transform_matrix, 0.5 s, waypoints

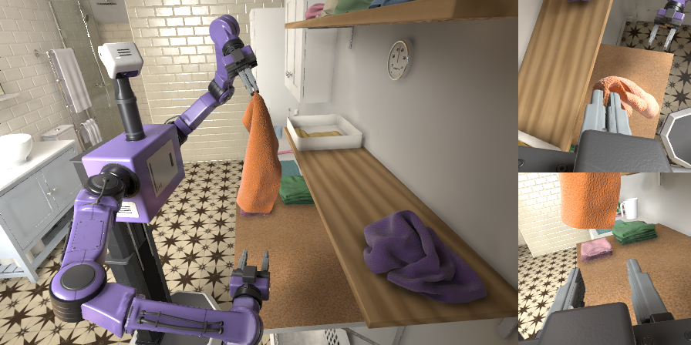R 501 -280 1089, 0 100 -3, 100 0 0, 49. L 474 -6 1490, 46 -45 -77, -89 -28 -37, 6. Base. Camera 597 -817 1647, -12 87 -47, 99 12 -3
right matrix: -0.001 1.000 -0.004 0.501 0.033 0.004 0.999 -0.280 0.999 0.001 -0.033 1.089; gripper: 0.049
left matrix: 0.045 -0.887 0.459 0.474 -0.849 -0.276 -0.451 -0.006 0.527 -0.369 -0.765 1.490; gripper: 0.006
base: 0.000 0.000 0.000

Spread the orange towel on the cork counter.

left matrix: 0.042 -0.888 0.458 0.474 -0.849 -0.273 -0.452 -0.006 0.527 -0.370 -0.765 1.490; gripper: 0.005
